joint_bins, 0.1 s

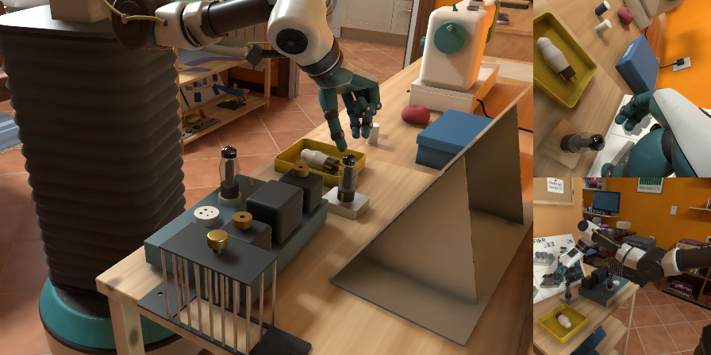R joints 55 21 54 47 -84 -84, 660 -351 919, 31 -13 -94, 36 93 0, 50, tips 15 14 125, 24 79 126, 6 79 125, -10 40 66, -21 39 60. Torso joints 344. Base. Camera 703 -1124 1239, -21 86 -47, 97 24 2

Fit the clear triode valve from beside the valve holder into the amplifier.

125 128 125 130 133 125 135 128 128 128 128 128 128 128 128 128 128 128 128 128 128 128 128 128 128 128
